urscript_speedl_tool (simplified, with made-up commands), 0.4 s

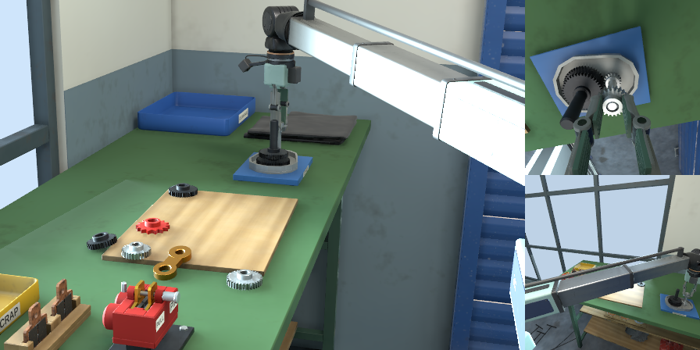R 48 411 1800, 0 100 0, 42 0 91, 24. Base. Camera 1350, 1 29 96, 100 -2 0

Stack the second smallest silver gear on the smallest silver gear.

speedl(in_tool([0.000, 0.000, 0.096, 0.00, 0.00, 0.00]), a=5)
rq_move(218)
set_base([0.000, 0.000, 0.000])
